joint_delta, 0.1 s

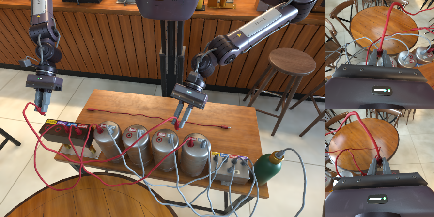R joints 83 76 -104 101 -15 -22 99, 636 -371 350, 82 3 -57, 4 -100 0, 15. L joints 80 55 -101 109 -18 -34 99, 618 129 350, 77 -28 -57, -34 -94 0, 15. Torso joints 913. Base. Camera 966 160 859, -61 -14 -78, -19 98 -3

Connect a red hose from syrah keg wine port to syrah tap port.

R472495482477550514482485 L477420485473526446509485 T501 B500500500
